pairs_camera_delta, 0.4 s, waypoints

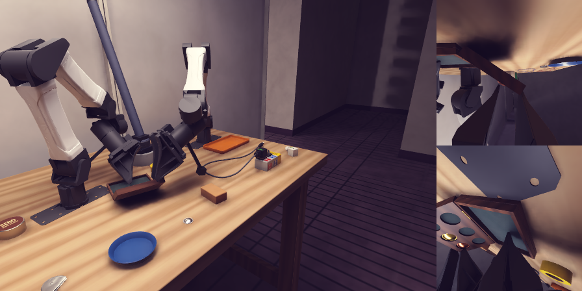R -273 106 812, 66 75 0, -31 27 91, 0. L -164 83 722, -68 63 -37, 51 5 -86, 29. Camera 383, -2 -94 -33

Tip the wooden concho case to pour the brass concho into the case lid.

R: position x=+0 y=+0 z=+0 rotation rx=-0.3 ry=-0.1 rz=+0.1 | L: position x=-8 y=-17 z=+7 rotation rx=-11.8 ry=+1.8 rz=-3.1 grip=-1
